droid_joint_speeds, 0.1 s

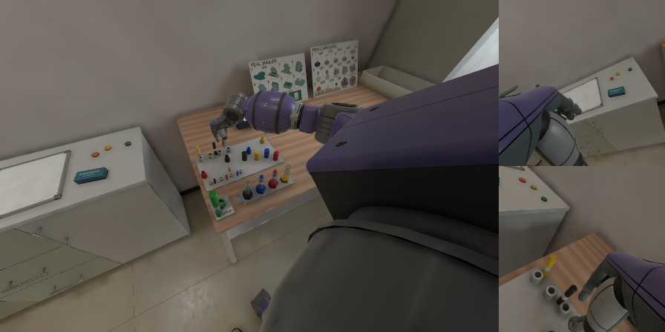R joints 62 56 -54 85 50 -52 30, 565 -345 105, -1 0 -100, 100 -2 -1, 14, tips 15 27 125, 15 68 126, 7 43 74, -10 40 66. L joints 96 60 -38 117 73 -106 44, 447 264 445, 0 0 -100, -100 0 0, 96, tips 15 12 123, 21 -106 124, 4 -106 125, -13 -107 122. Torso joints 497. Base. Head -45 50. Camera 103 -55 578, 45 -45 -77, -71 -71 0

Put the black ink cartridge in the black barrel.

[0.18, -0.37, -0.01, -0.60, 0.04, 0.09, -0.30, 0.86, 0.000, 0.000, 0.000, 0.000, 0.000, 0.000, 0.000, 0.000, 0.000, 0.000, 0.000, 0.000, 0.01, 0.00, 0.00, 0.02, 0.01, -0.01, 0.02, 0.00, 0.000, 0.000, 0.000, 0.000, 0.000, 0.000, 0.000, 0.000, 0.000, 0.000, 0.000, 0.000, 0.000, 0.000, 0.000, 0.00, 0.00, 0.00]
